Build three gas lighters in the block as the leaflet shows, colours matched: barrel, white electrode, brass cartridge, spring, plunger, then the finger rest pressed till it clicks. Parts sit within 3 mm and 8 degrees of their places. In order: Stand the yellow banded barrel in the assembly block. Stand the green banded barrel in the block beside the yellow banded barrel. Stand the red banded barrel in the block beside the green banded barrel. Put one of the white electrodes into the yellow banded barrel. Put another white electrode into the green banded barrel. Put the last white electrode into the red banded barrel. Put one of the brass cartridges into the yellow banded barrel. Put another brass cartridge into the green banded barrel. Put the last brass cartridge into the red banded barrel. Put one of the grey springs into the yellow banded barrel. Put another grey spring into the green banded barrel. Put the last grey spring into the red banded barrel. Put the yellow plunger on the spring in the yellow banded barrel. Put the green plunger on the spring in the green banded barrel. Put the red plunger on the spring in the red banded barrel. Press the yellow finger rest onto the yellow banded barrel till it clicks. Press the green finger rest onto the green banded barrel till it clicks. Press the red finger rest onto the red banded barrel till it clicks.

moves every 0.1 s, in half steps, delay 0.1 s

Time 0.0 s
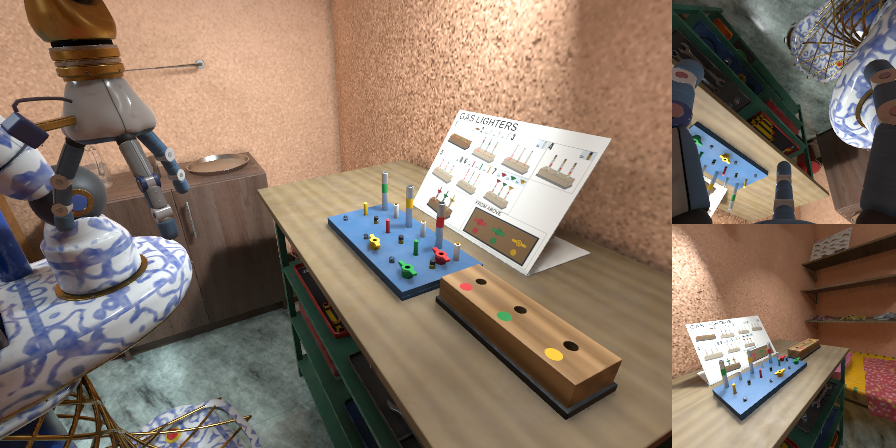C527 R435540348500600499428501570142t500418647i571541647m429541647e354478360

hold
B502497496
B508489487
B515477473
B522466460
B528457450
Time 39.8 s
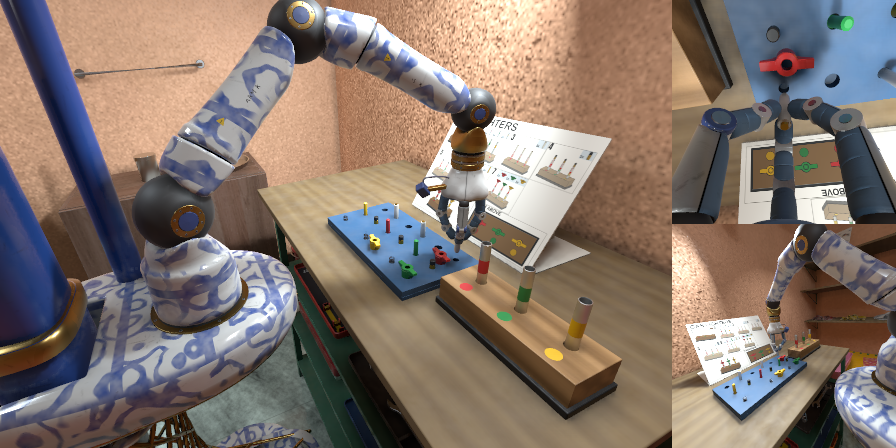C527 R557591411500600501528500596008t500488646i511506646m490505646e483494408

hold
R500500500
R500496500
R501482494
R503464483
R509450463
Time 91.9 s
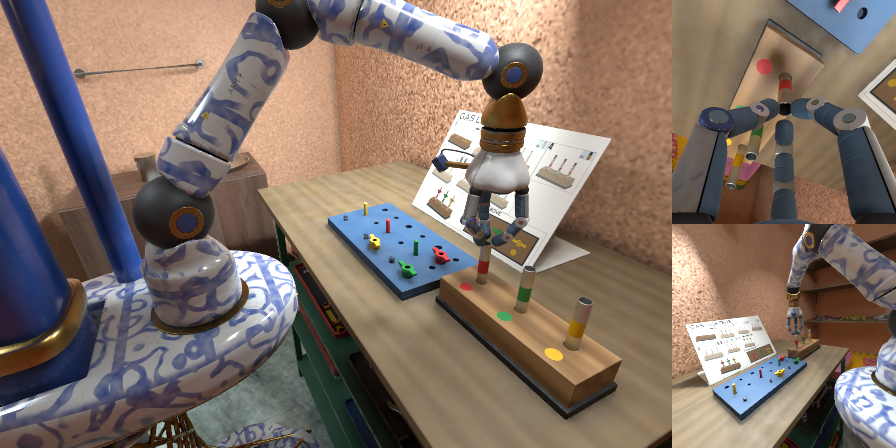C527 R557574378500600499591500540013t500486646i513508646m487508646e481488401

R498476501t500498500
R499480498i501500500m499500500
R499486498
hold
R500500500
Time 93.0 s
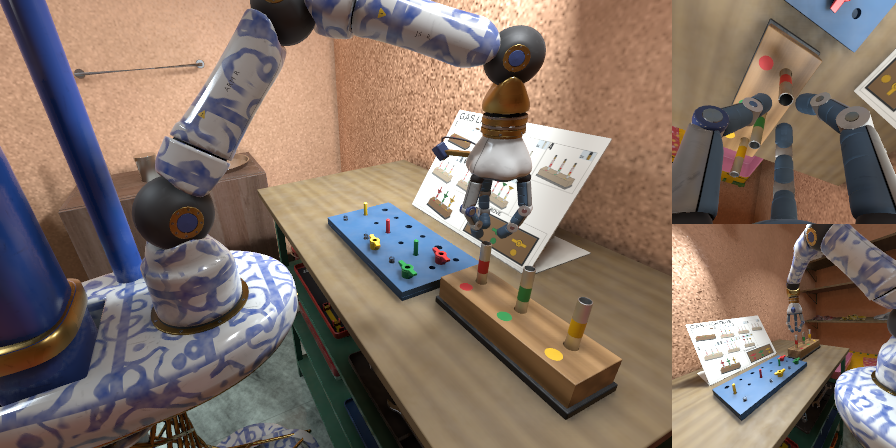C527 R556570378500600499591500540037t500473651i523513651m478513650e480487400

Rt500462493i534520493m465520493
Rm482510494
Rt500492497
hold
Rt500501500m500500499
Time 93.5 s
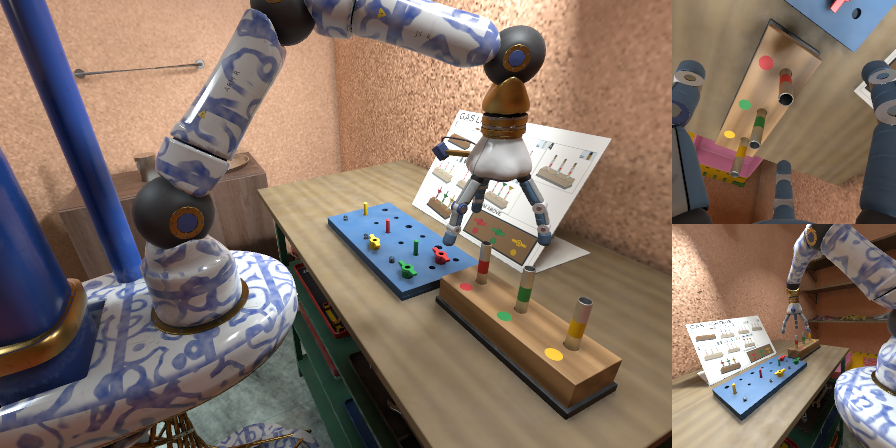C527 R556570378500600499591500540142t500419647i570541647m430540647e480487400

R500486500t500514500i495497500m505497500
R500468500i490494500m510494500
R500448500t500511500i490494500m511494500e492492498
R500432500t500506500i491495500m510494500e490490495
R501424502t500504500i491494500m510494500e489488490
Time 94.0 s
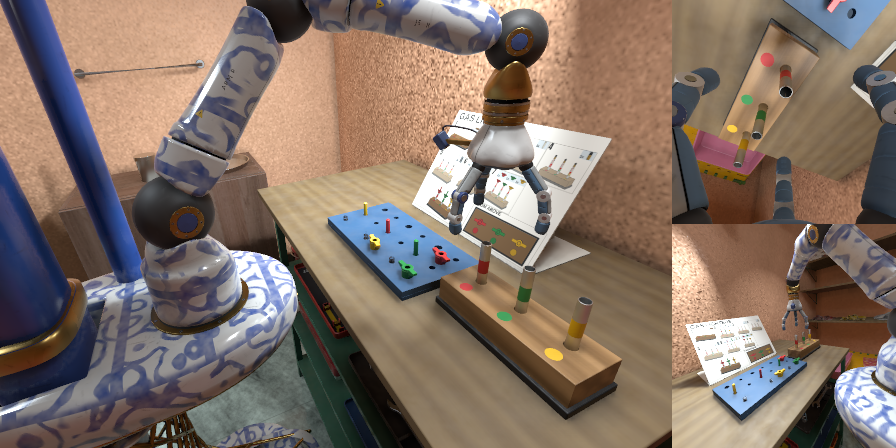C527 R556563378500600499591500540124t500432647i562536647m439535647e479486399

R500420500t500504500i491494500m510494500e492490488
R500420500t500505500i491494500m510494500
R500422500t500506500i490495500m510494500
R500420500t500507500i490495500m510494500
R500420500t500508500i490495500m510494498
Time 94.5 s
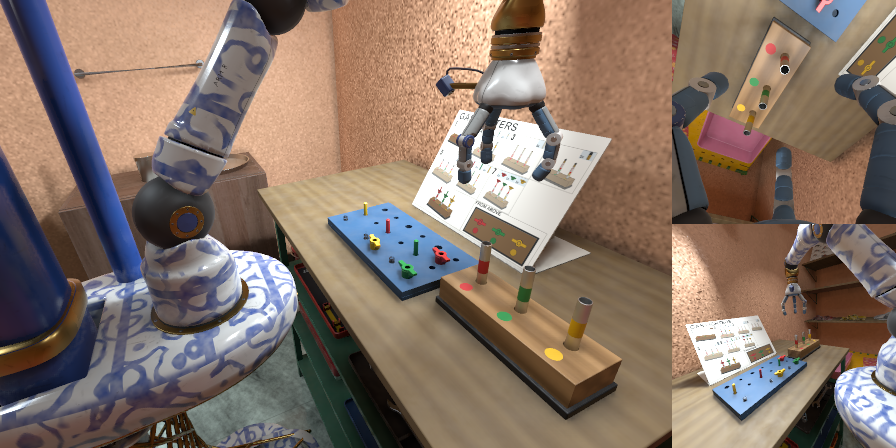C527 R556542379500600499592500540098t500439647i549528647m453527647e477483396

R489434502t500508500i490494497m511494494
R472456504t500508500i490494492m510494490
R455488508501498502500t500508500i490494489m511494488
R446524509501496502500t500510496i490494488m510495491
R446550509500496500500t500512491i490494492m509495495e438472500
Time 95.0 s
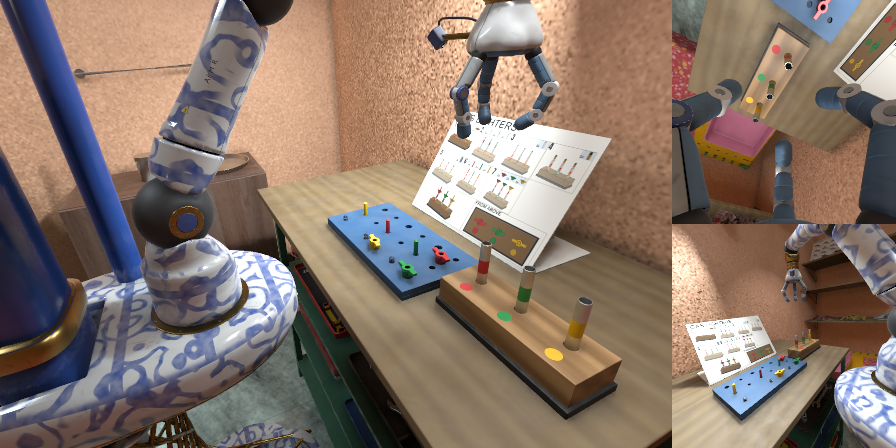C527 R551529379500600499591500541065t500451647i532519640m470517637e472479393

R446558509500494500500t500512488i491495496m509495498e440474496
R447562511t500512489m505497500
R453562512501496502500t500510494i496498500m504498500
R458562516500496500500t500508497i496498500m502499500
R459562522500494500500t500506499
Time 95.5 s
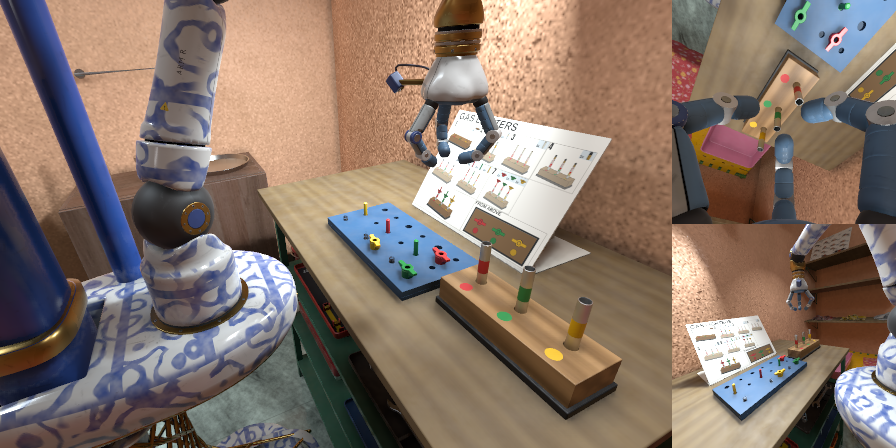C527 R536546382500600500589500545034t500471633i521512632m481511633e455472390

R461564525500494500500t500505500
R466564529t500504500
R472564535500496500500t500503499i499499499m501499499
R477564539501494502500t500504498i496497498m504497498
R481564541501494502500t500501500i499499500m501499500
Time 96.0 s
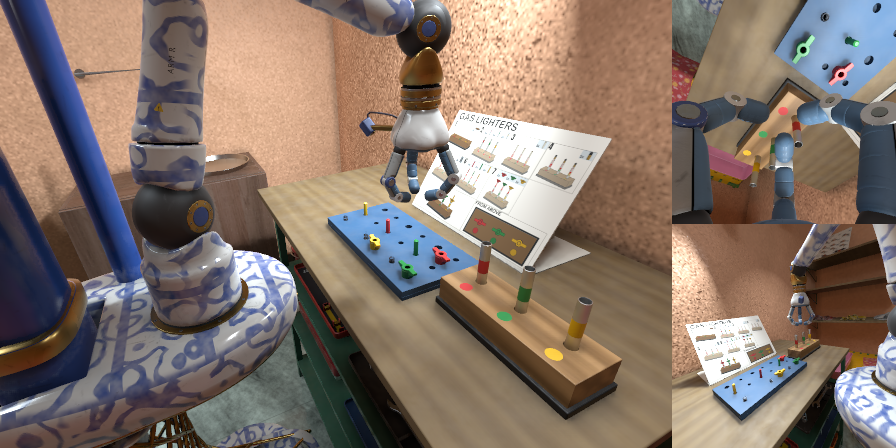C527 R528561389500600500587500549027t500478632i518511632m482511632e451471388

R486562545500496500500t500503499i496498498m504498498
R487560546500496500500t500499501i502501501m498501501
R490562547500494500500e515518545
R493564548e516522547
R493564545502496499500e518522543
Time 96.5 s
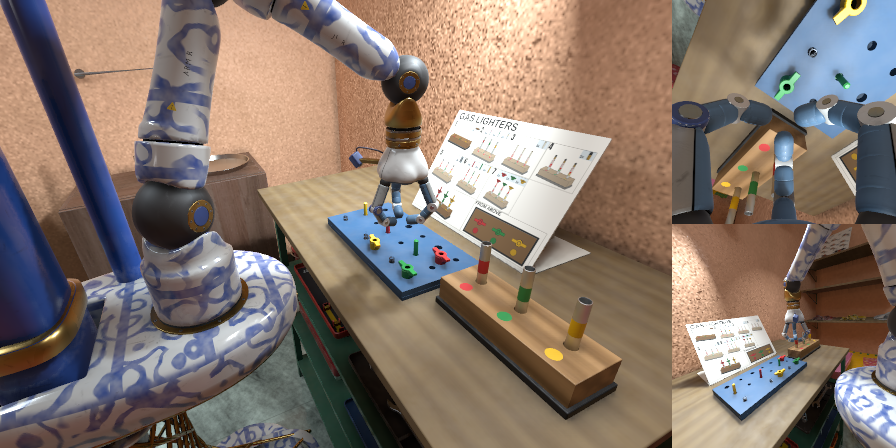C527 R524579401500600499585501553023t500479632i517509632m483509632e455474398

R493566540502496499500e522524541
R494566538e523526540
R494560528
R497548517
R499528506
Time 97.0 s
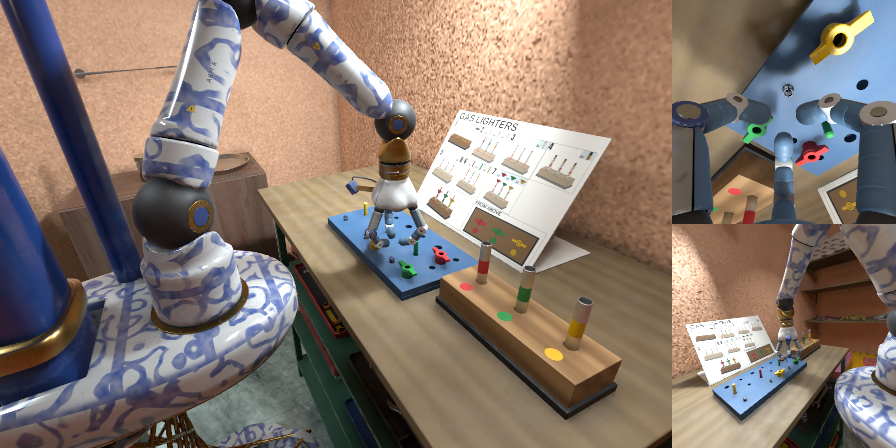C527 R523596412500600499583500555026t500479632i518510632m482510632e460481409

R498510501
R498502501
hold
Rt500501500
R502508499i499500500m501500500
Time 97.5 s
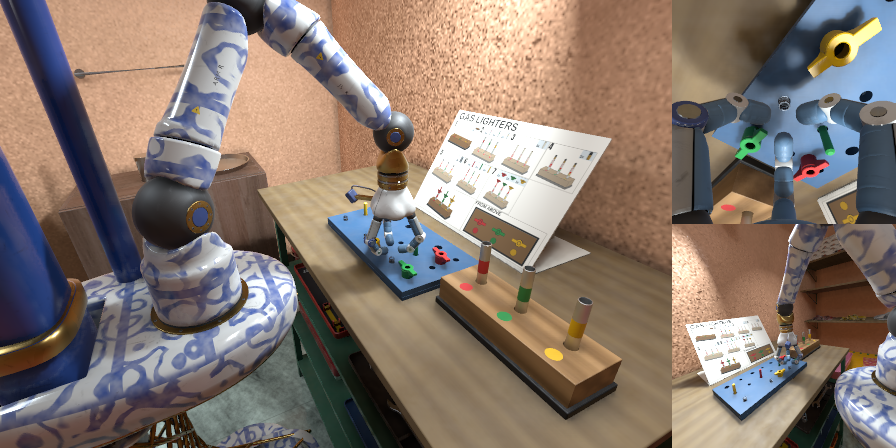C527 R522600413500600500583500555026t500479632i518510632m482510632e462482411

R500524500t500503499i497498499m504498499
R501532502t500503500i498499500m502499500
R500532500t500501500i499499500m501499500
R500522500t500503499i496498498m503498498
R500512500t500504501i497498501m503498501
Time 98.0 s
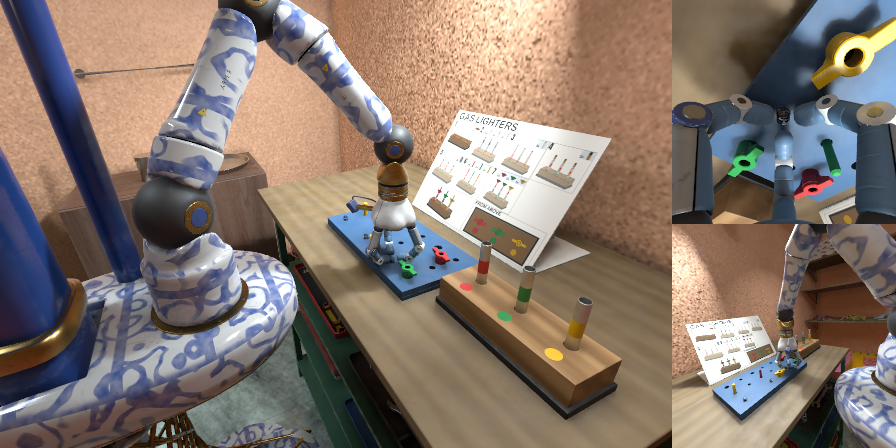C527 R522606413500600500583500555020t500482632i516509632m484509632e465485413

R500504500t500504501i497498501m503498501
Rt500503501i497499502m503499502
Rt500504500i496498500m504498500
Rt500504500i496498500m504498500
Rt500501499i498499498m502499498
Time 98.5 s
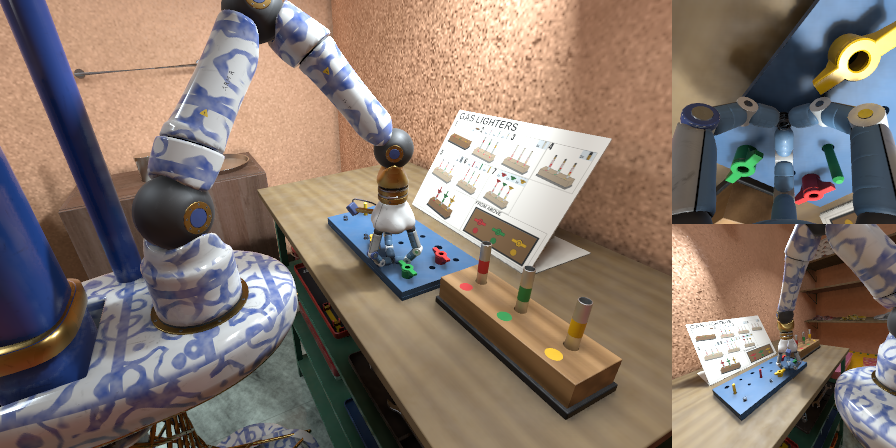C527 R522607413500600500583500555010t500487633i511506633m489507633e466486413

Rt500503497i495497496m505497496
R500498500t500505495i492495493m508495493
R500494500
R500484500i493496495
R500474500m507496495
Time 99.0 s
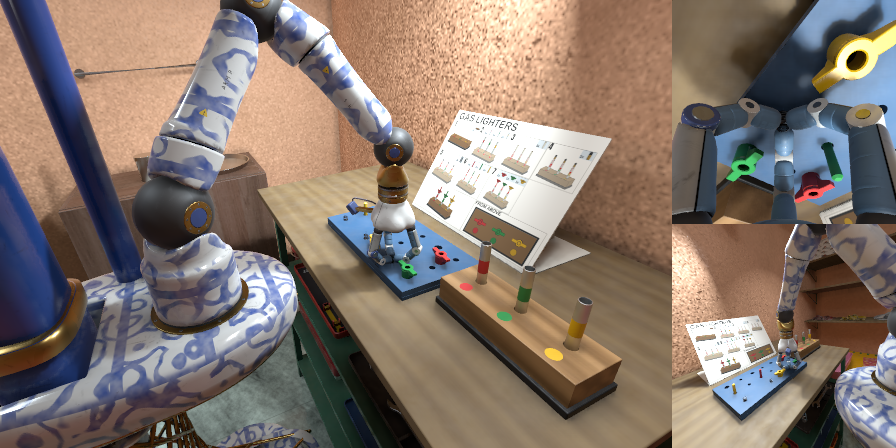C527 R522607413500600500583500555007t500488631i510505631m490506631e466485413

R500466500
R500462500
R500472500
R500488500
R502498499
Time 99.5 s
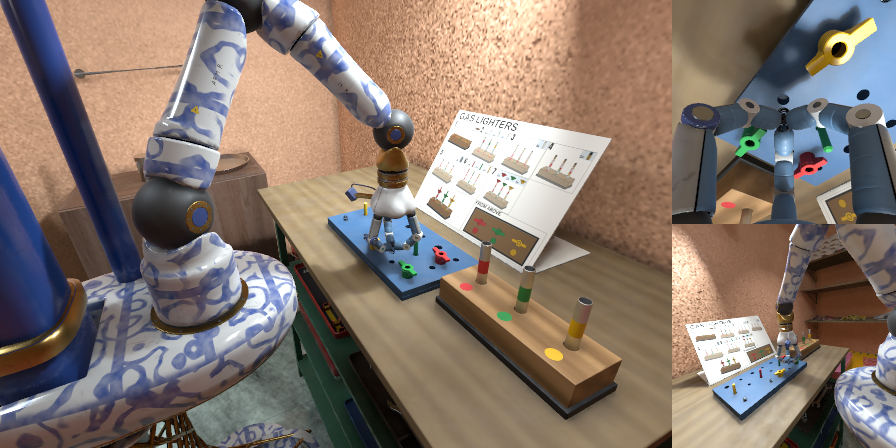C527 R522599413500600500583500555007t500488631i510505631m490506631e462482410

hold
hold
R500486500
R501466497e484490494
R511448483
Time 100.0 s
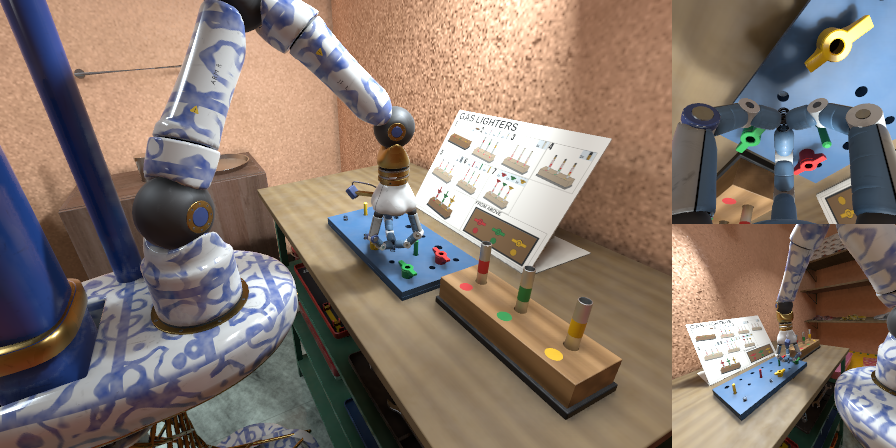C527 R523597413500600500583500555007t500488631i510505631m490506631e461481409

R529440460
R545440437
R554448422
R558458417
R560466413
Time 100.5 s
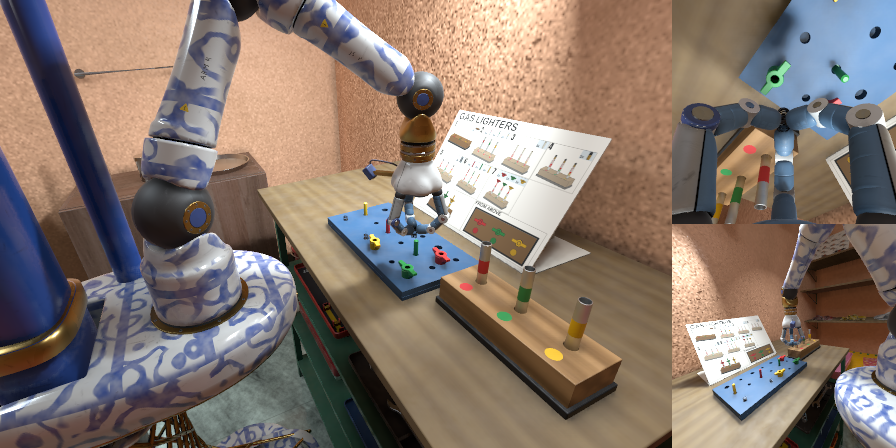C527 R532582399500600500583500555007t500488631i510505631m490506631e461478402

R562470412e548516485
R564472411e552522485
R564474411e556524480
R562474409e557524474
R561474410e559528469
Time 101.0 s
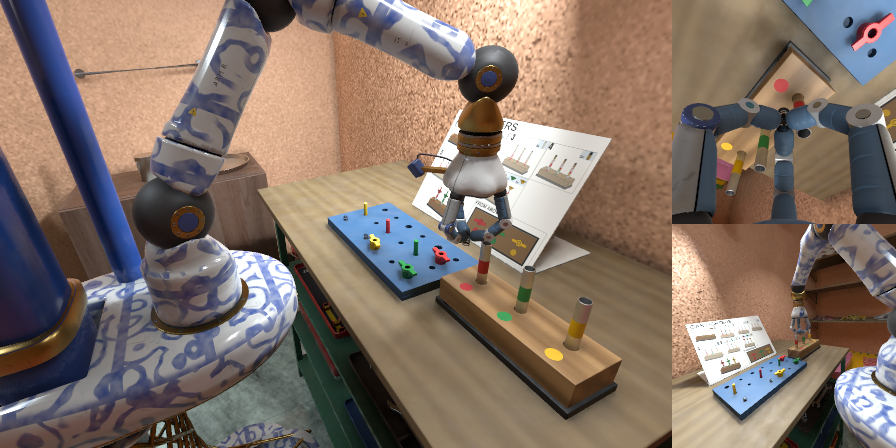C527 R549574375499600500583500555007t500488631i510505631m490506631e475482397

R562476412e560532463
R564478411e563536457
R562480409e564540451
R558488417e560544449
R552496423e554546448
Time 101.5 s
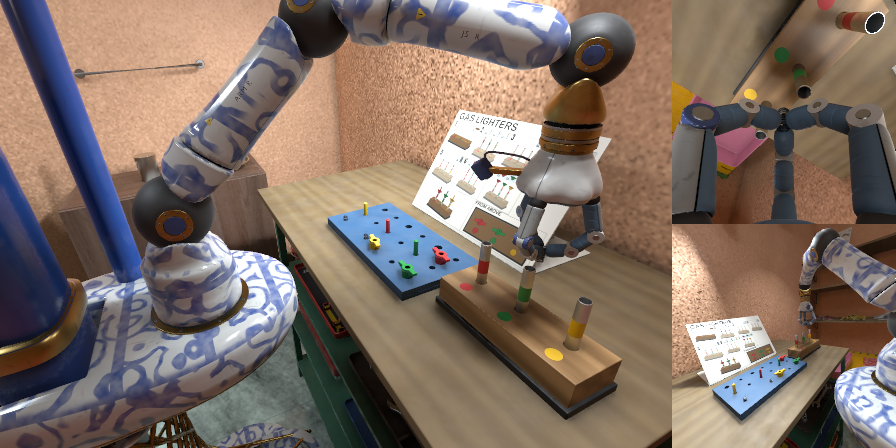C527 R566568351499600500584501555007t500488631i510505631m490506631e491491386

R541510442
R525522462
R514520481i493497496m507495495
hold
hold
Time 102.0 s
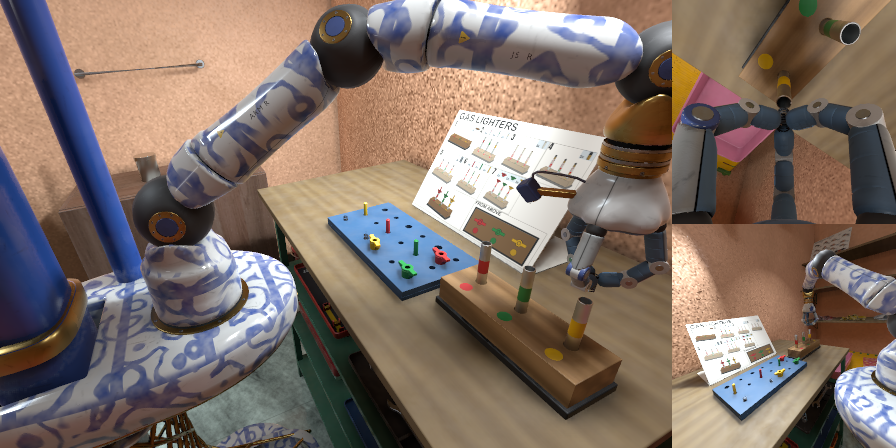C527 R574571340499600500584501555007t500488631i510506631m490506631e502501377

hold
R500500500500498500500
hold
R500502500
R498508501
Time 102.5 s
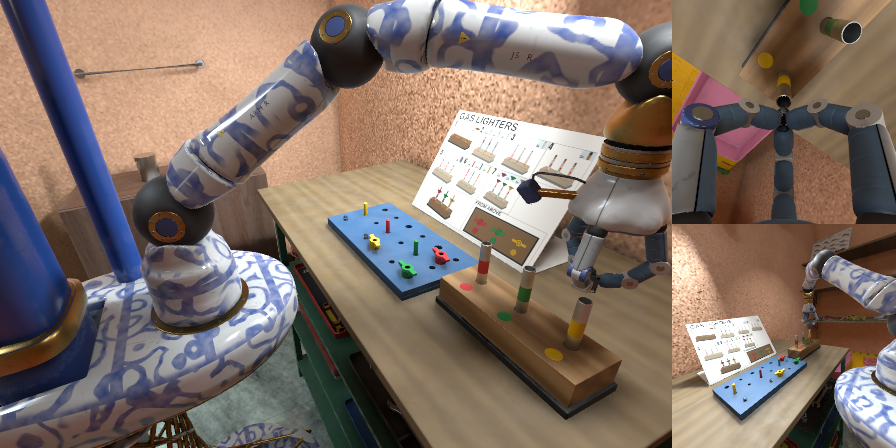C527 R574571340500600500583500556007t500488631i509506631m490506631e502501377

R498514501
R500516500
R500514500
R500510500
R500508500
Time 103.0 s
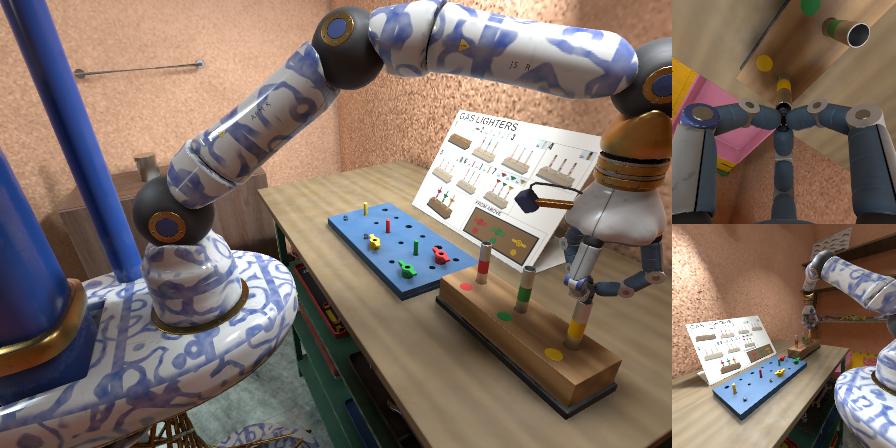C527 R573575340500600500583500556007t500488631i509506631m490506631e502502377

R500510500
R500510500
R500508500
R500506500
hold
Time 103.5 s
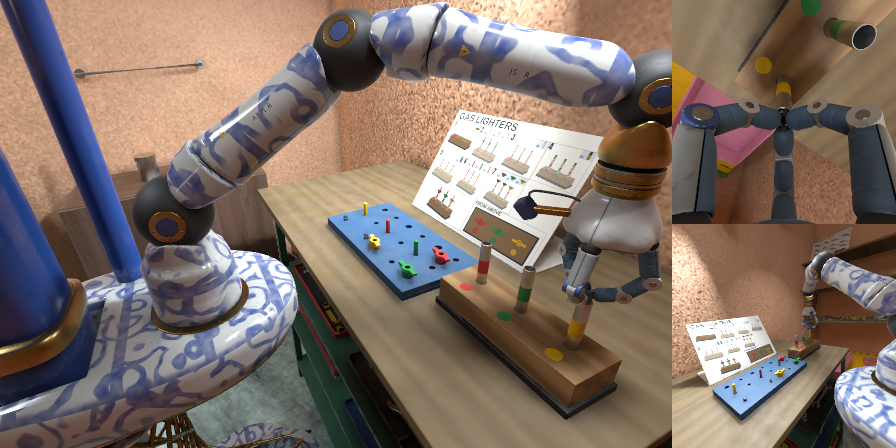C527 R574577340500600500583500556007t500488631i509506631m490506631e502502377

hold
Ri494496496m507495495
R499500498t500502499i497498498m503498498
R499502498t500499500i499500500m501500500
Ri501501500m499501500
Rt500498500i501501500m499501500
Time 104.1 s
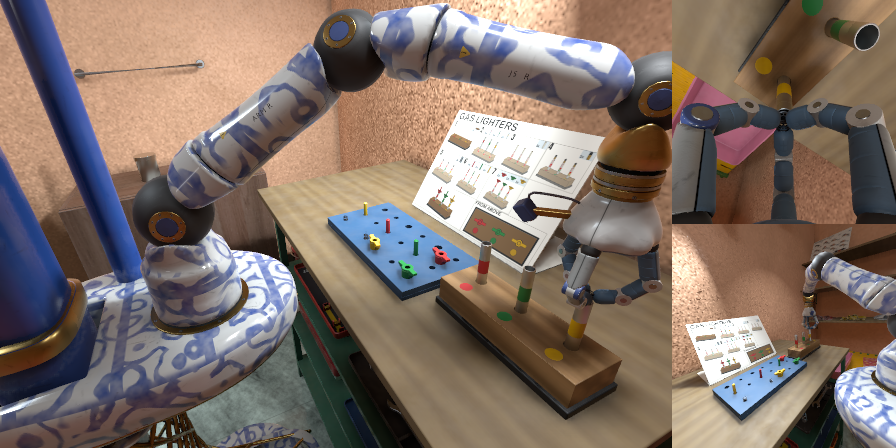C527 R573578339500600500583500556008t500487632i510506632m489506632e502502377

Rt500498499i502501499m498501499
R498496501
R499478503t500499500
R495462508i502501501m499501501
R479458533t500499501i502501501m499501501
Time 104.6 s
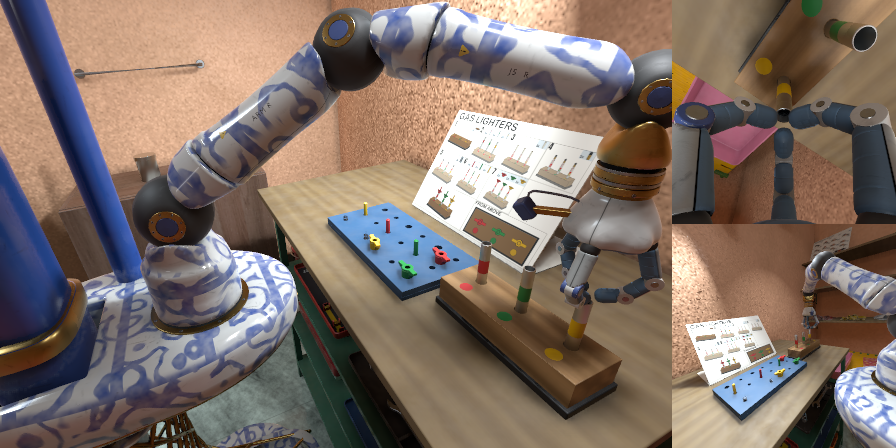C527 R573576340500600500583500556013t500485631i512507631m487507631e502502377

R461462564502498499500t500497501i504502501m496502501
R448478584500494500500t500495501i505503501m495503501e443448559
R444496589500492500500e440454558
R443508595501490502500e438458552
R440514594501490502500e439464542
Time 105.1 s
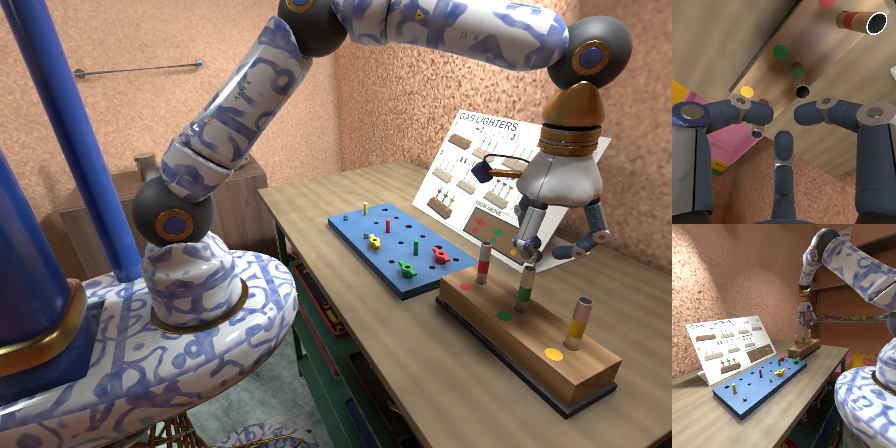C527 R563569356501600500581499559023t500480632i517510632m483510633e489490388

R441518596499490503500t500499500
R441520593499488503500
R441520593501488502500
R441520593501490502500
R441520593500490500500
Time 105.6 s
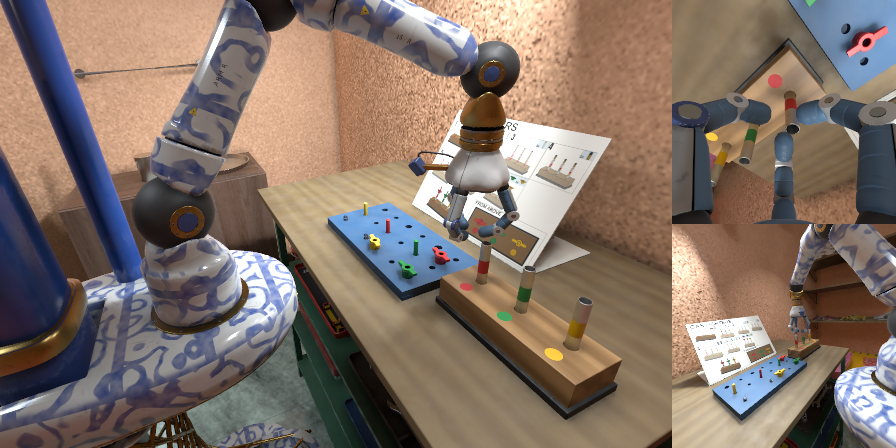C527 R547574381500600500575500567026t500479632i518510633m482510633e473481397

R441520593500490500500e452486522
R441518593501490502500e458492523
R443520592499488503500
R443520592501488502500
R441520593501490502500
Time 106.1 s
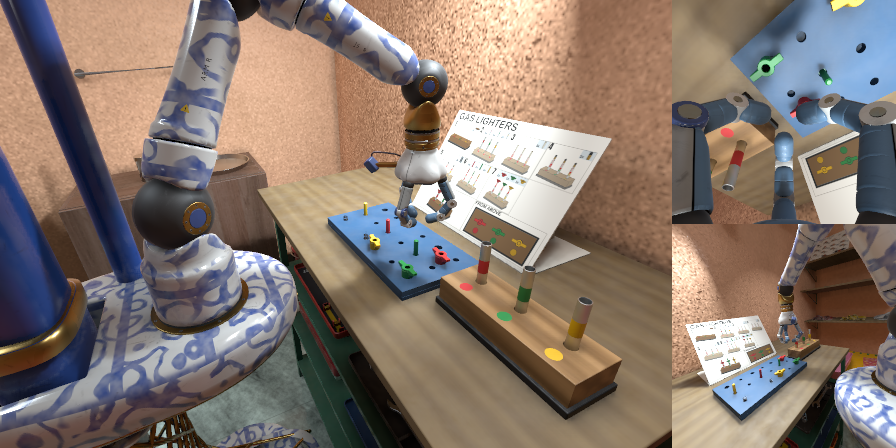C527 R532580406500600500568500574026t500479632i518510633m482510633e460478402

R441522593500490500500
R443526592500490500500
R448530582501490502500
R454534573e482514535
R463542560e490518540
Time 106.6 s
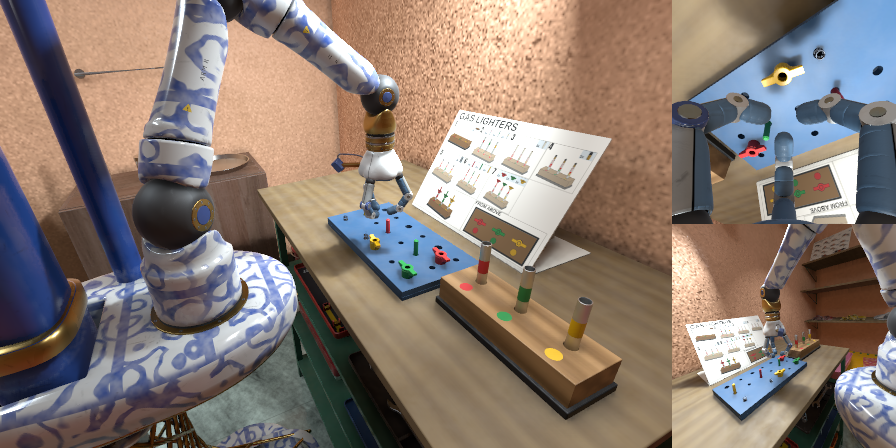C527 R517586431500600499560500580026t500479632i518510633m482510633e453478408

R472550545502498499500e498520537
R485550521
R495544508
R500524500
hold
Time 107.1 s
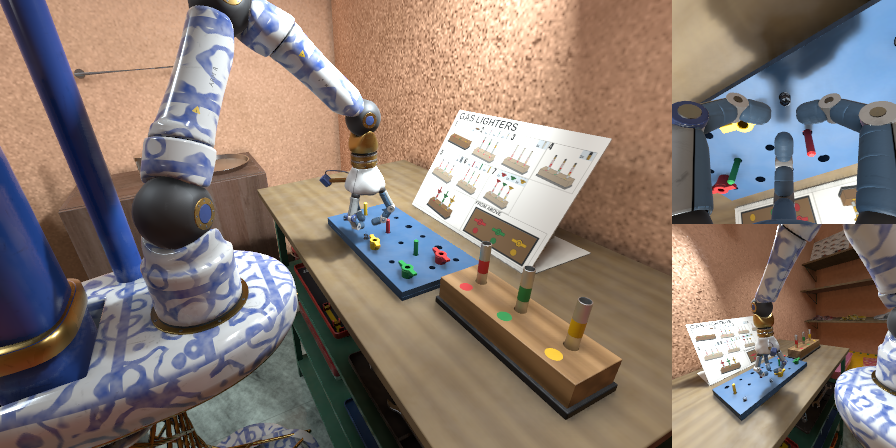C527 R511599441500600500559500581026t500479632i518510633m482510633e453483417

R499500498
hold
R500502500t500503500i498499500m502499500
R501516502t500502499i497498498m503498498
R501530502t500502500i498499500m502499500
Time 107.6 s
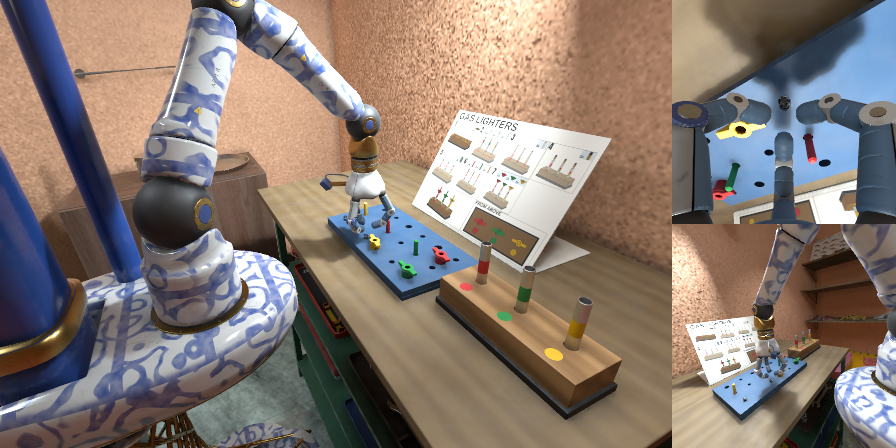C527 R511600441500600500559500581025t500479632i518510633m482510633e454484417

R501534502t500501500i498499499m502499499
R502530499t500503499i496498498m504498498
R500520500t500504501i497498501m503498501
R500508500t500504501i497498501m503498501
R499502498t500504501i497498502m503498502
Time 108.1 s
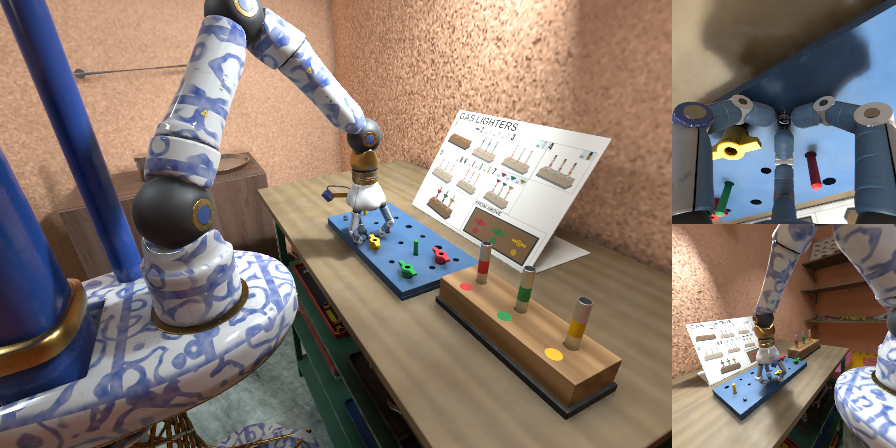C527 R511607441500600500559500581016t500483632i513508631m487508631e457487421

Rt500504500i496498500m504498500
Rt500504500i496498500m504498500
Rt500501499i498499498m502499498
Rt500503497i495497496m505497496
Rt500505495i492495493m508495493
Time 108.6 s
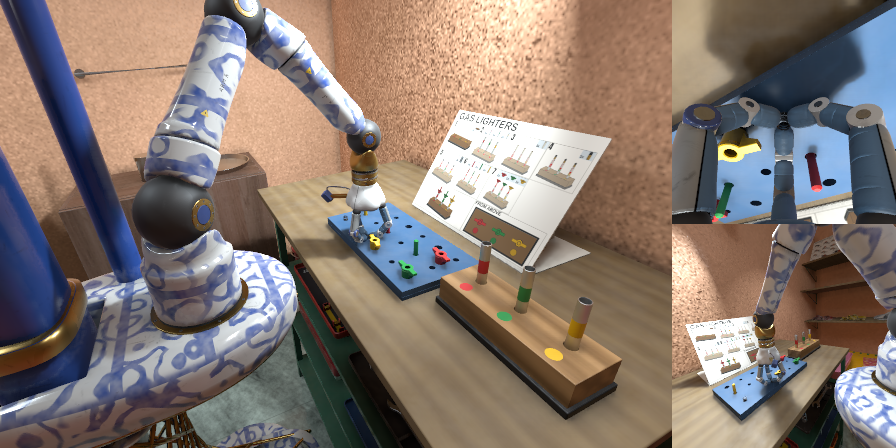C527 R511607441500600500559500581009t500488633i511506633m489506633e457487420

R502496499
R502490499m507496495
R500480500t500504497
R500470500
R500464500
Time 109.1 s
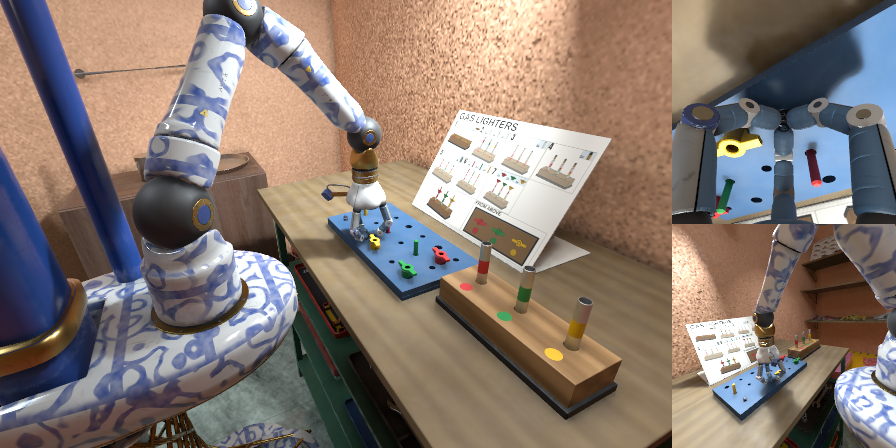C527 R511606441500600500559500581007t500488631i510506631m490505631e456486420

R500464500
R500476500
hold
hold
hold
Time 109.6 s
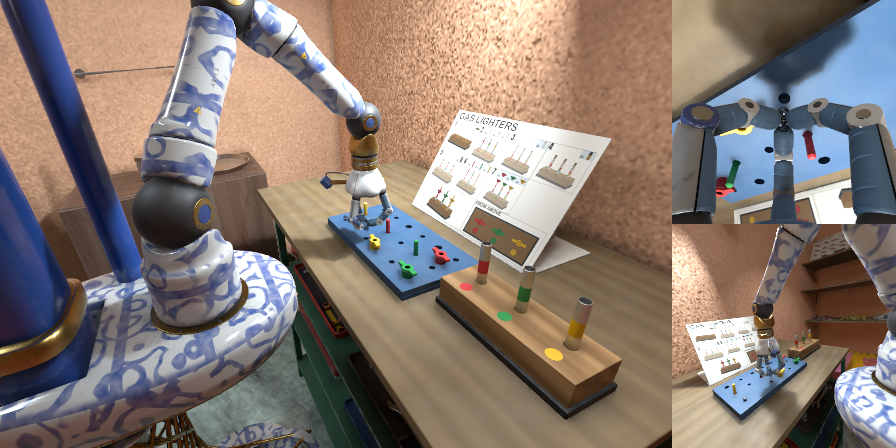C527 R511599441500600500559500581007t500488631i510506631m490505631e454483416

R504482495
R508464487
R521450467
R536448445e503482467
R547452429e510486467
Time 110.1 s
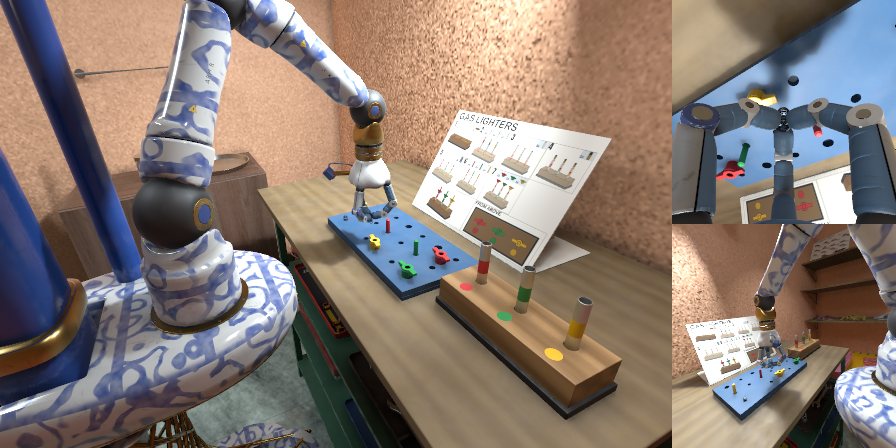C527 R514591436500600500559499581007t500488631i510506631m490505631e453480412

R551458421
R557462415
R559468414
R557472415
R559472414
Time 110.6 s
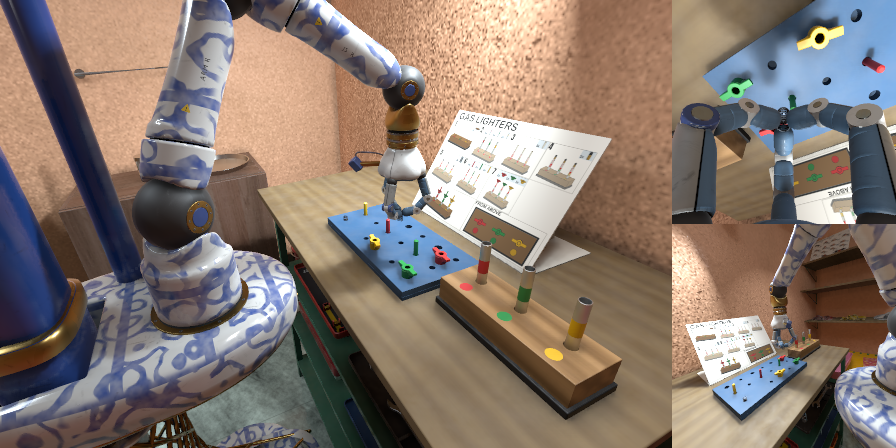C527 R528581414500600501559500581007t500488631i510506631m490505631e458477403

R559474411e535508487
R559474414
R557474415
R557474412
R557474412
